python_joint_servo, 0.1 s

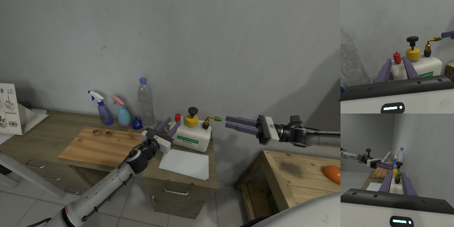R joints 68 91 -114 85 29 68 -140, 432 -409 213, 65 76 -1, 76 -65 0, 32. L joints 39 7 -68 81 -21 -14 -120, 560 -201 164, 63 -77 -11, -77 -63 0, 43. Torso joints 365. Base. Head -21 40. Camera 150 -30 594, 72 -27 -64, -35 -94 0
right.servo_j([1.188, 1.592, -1.987, 1.478, 0.512, 1.194, -2.445])
right.gripper.move(0.032)
left.servo_j([0.680, 0.120, -1.193, 1.409, -0.367, -0.249, -2.096])
left.gripper.move(0.043)
torso.move(0.365)
base.move(0.000, 0.000, 0.000)
head.move(-0.358, 0.699)

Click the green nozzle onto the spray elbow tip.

right.servo_j([1.229, 1.717, -2.001, 1.606, 0.449, 1.170, -2.427])
left.servo_j([0.645, 0.206, -1.196, 1.538, -0.352, -0.284, -2.112])
head.move(-0.357, 0.699)
